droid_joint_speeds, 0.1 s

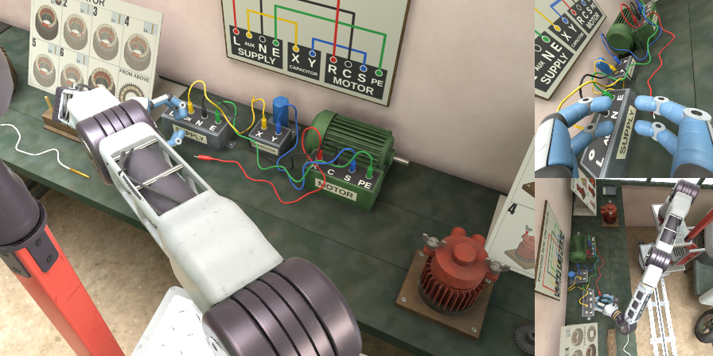R joints -57 93 30 -56 92 -102, 741 454 99, 52 -73 -45, -79 -21 -57, 27, tips 19 -21 131, 18 22 130, -18 22 131, -18 -22 131. Torso joints 545. Base. Camera -11 -83 965, 59 26 -76, 37 -93 -2

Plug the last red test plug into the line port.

[0.17, -0.44, 0.64, 0.62, -0.42, 0.82, 0.78, 0.000, 0.000, 0.000, 0.000, 0.000, 0.000, 0.000, 0.000, 0.000, 0.000, 0.000, 0.000, 0.000, 0.000, 0.000, 0.00]
